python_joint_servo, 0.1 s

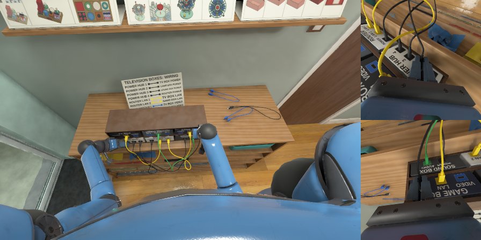R joints -9 -12 120 -6 -85 14, 442 -180 123, 41 -4 -91, 10 100 0, 10. L joints 26 5 81 40 -87 -28, 487 260 38, 29 -57 -77, 8 82 -57, 9. Torso joints 742. Base. Camera 95 -11 873, 52 -9 -85, -17 -99 0
right.servo_j([-0.162, -0.204, 2.090, -0.107, -1.477, 0.249])
right.gripper.move(0.010)
left.servo_j([0.462, 0.089, 1.413, 0.694, -1.511, -0.492])
left.gripper.move(0.009)
torso.move(0.742)
base.move(0.000, 0.000, 0.000)

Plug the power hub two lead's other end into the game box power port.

right.servo_j([-0.167, -0.213, 2.099, -0.113, -1.466, 0.253])
right.gripper.move(0.022)
left.servo_j([0.466, 0.078, 1.429, 0.701, -1.509, -0.497])
left.gripper.move(0.021)
base.move(0.001, 0.000, 0.000)
